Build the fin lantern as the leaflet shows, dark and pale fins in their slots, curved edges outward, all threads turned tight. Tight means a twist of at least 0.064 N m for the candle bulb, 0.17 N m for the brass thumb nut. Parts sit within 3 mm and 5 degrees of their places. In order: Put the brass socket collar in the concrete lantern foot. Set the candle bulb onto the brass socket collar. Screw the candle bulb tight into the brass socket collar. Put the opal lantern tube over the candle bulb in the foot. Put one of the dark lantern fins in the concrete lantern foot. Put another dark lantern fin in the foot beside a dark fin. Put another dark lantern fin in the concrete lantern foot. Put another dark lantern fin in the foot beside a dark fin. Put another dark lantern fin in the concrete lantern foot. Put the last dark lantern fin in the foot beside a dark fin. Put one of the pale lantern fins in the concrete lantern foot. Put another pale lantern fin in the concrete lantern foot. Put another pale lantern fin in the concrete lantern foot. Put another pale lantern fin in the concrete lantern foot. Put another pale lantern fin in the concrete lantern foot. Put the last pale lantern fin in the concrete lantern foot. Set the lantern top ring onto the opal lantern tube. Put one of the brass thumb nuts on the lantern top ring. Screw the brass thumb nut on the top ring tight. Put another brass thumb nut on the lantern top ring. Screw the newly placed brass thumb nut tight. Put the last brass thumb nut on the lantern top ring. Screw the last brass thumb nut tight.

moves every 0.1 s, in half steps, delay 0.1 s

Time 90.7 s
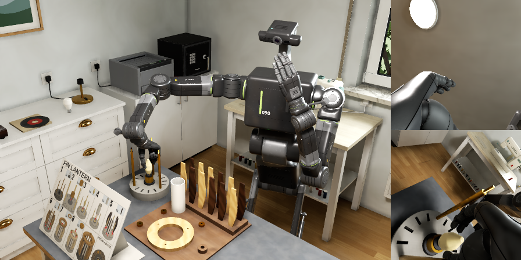C527 R444729627503599490538508592040t515519624i523574625m506574626r490540566l479539559e457656677 L578610608466447578521576561096t515512623i521394624m504394625r487393622l472396602e621727600

R499498498503378501500
R500498500502378499500
R502496499500380500500
R503496497500380500500
R505496496500382500500
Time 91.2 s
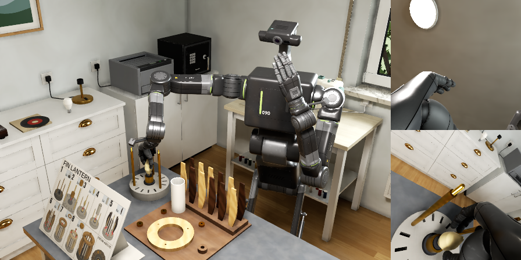C527 R444729627510600499438507578040t515519624i523574625m506574626r490540566l479539559e457654680 L578610608466448578521576561096t515512623i521394624m504394625r487393622l472396602e621727600

R506498498500380500500
R506498498498384501500
R504498499498398501500
R504498499500416500500t500502500i500498500m500497500
R502498499500450500500t500505500i500496500m500494500
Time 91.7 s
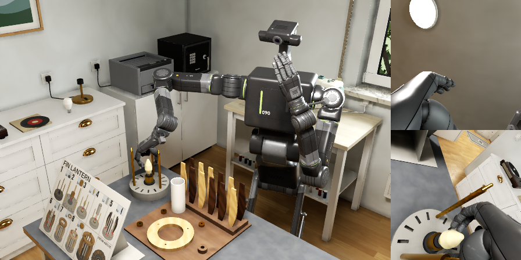C527 R444729626506599508401507486040t515519624i523574625m506574626r490540566l479539559e459657702 L578610608466448578521576561096t515512623i521394624m504394625r487393622l472396602e621727600

R502498499500480500500
Rt500504500i500496500m500494499
Rt500503500i500496500m500494499
Rt500503500i500496500m500499500
Rt500503500i500501500
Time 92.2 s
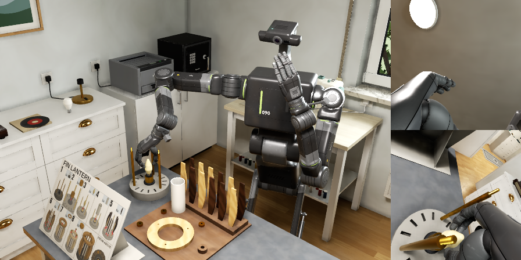C527 R444729626505599509403507477028t515524624i524569625m506567625r490540566l479539559e460658704 L578610608466448578521576561096t515512623i521394624m504394625r487393622l472396602e621727600

Rt500504500
hold
Rt500504500
Rt500501500i500499500m500498499
Rt500505499i500497500m500495499r500500498l500500498
R502498499500506500500r500500497
R502498499500530500500t500506498i500497499l500500497
R500498500500562500500t500507498i499497499m500495498r500500497e489484449
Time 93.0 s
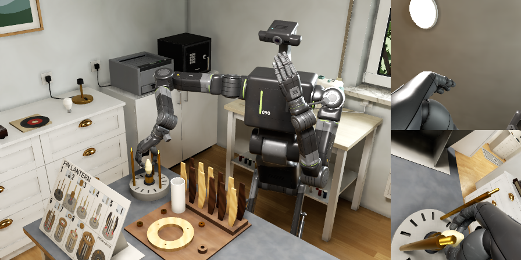C527 R444729627506599509403507479025t515528624i524569625m507568626r490540564l479540558e460658704 L578610608466448578521576561096t515512623i521394624m504394625r487393622l472396602e621727600

R500498500500592500500t501508498i499496499r500500497l501501498 Le500500500
R501498502501610502500l501501498e488478411
R501498502501618502500t501510497i500496499m499494498r500500497l501501498
R499498503500620500500t500512497i500495499l500500498
R499498504500620500500t500513497m499494498r500501497l500500498
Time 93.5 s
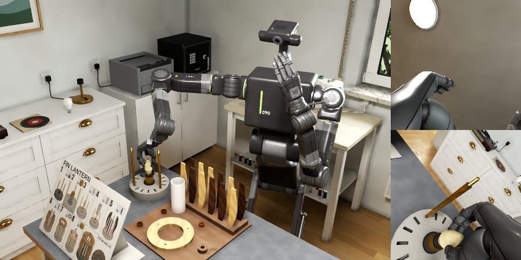C527 R444729626509600501416507554024t516528624i524568625m507567625r490540560l479541555e457654686 L578610608466447578521576561096t515512623i521394624m504394625r487393622l472396602e621727600

R500498506502622499500t501514496i499495499m500494498l500500498e501500449
R502498506502622499500l500501498
R502498506500620500500r499501498
R503498508500620500500l500501499
R504498507500620500500r499501499
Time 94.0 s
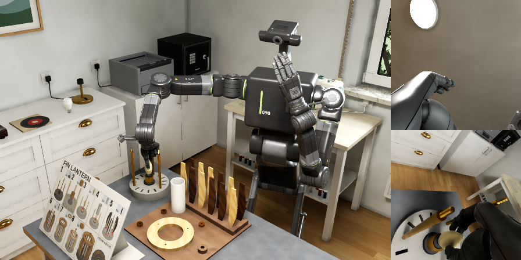C527 R444729626506600493506507600023t515528624i524567625m506566625r490541557l479541552e457655675 L578610607466447578521576561096t515512623i521394624m504394625r487393622l472396602e621727600

R504498507500622500500r500502499e496506525
R504498507500622500500e499504540
R504498507498622501500e496504556
R506498506498622501500
R506498506498622501500
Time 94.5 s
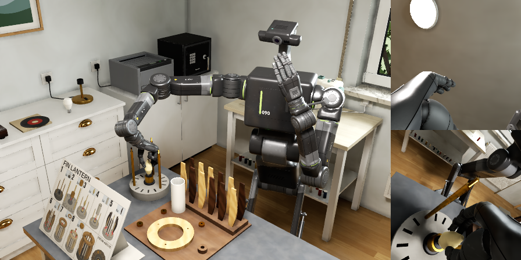C527 R444729626495600492594507534023t514527624i523566625m506565625r490543556l478542551e457657685 L578610608466447578521576561096t515512623i521394624m504394625r487393622l472396602e621727600

R506498504500618500500
R506496504500606500500
R506496504498584501500t505516496i500498499
R506496504498550501500
R506496504498520501500
